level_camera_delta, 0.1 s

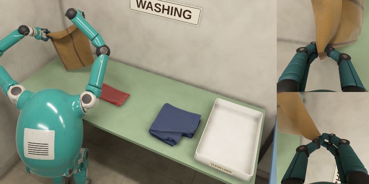R -377 772 1677, 7 50 86, 4 -86 50, 0, tips 0 -4 146, 12 5 147, -12 0 147. L -655 935 1704, 42 54 73, 12 76 -64, 0, tips 0 8 146, 12 -5 147, -12 -4 148. Base. Camera 1297, 2 66 75, 100 -3 0

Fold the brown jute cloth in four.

R503504503t500516492i500487494m500489494 L491477505504494511500t500482490i500513494m500515493 B500500500
